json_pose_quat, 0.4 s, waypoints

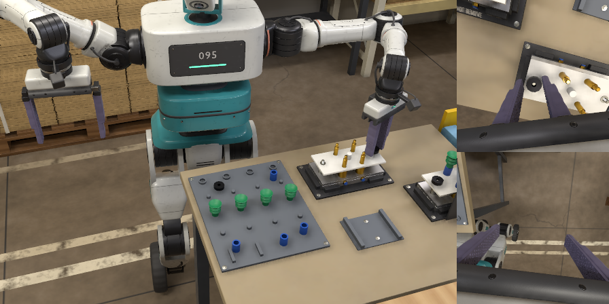R 370 -348 256, 0 0 -100, 0 -100 0, 128. L 320 447 76, 0 0 -100, 51 -86 0, 37. Base. Camera 1365 -159 991, -76 14 -64, 17 99 1
{"right": {"position": [0.370, -0.348, 0.256], "rotation": [0.000, -1.000, 0.000, 0.000], "gripper": 0.128}, "left": {"position": [0.320, 0.447, 0.076], "rotation": [0.001, 0.964, 0.266, 0.001], "gripper": 0.037}, "base": [0.000, 0.000, 0.000]}

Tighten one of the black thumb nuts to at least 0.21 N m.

{"left": {"position": [0.320, 0.447, 0.077], "rotation": [0.001, 0.751, 0.660, 0.002]}}
